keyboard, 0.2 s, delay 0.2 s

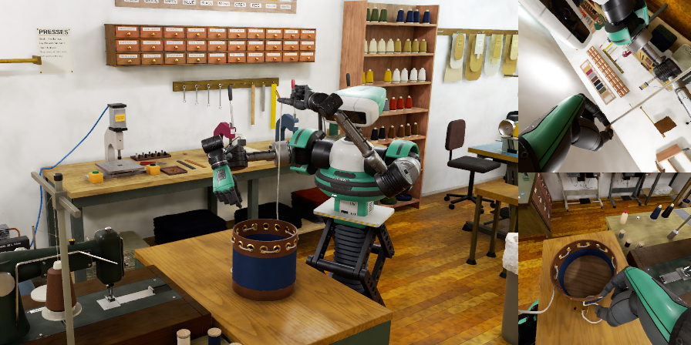R -57 582 1813, 43 86 28, -1 31 -95, 8, tips 15 30 125, 15 63 126, 6 43 74, -10 40 66, -21 39 59. L 83 231 1868, -93 -5 38, -38 0 -93, 0, tips 17 -37 124, 17 -57 125, 7 -45 62, -10 -43 56, -22 -42 51. Base. Camera 1708, 0 25 97, 100 -2 0

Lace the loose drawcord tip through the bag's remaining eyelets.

R> d14 f8 s5 k1 q7 L> d1 f44 q7 l9
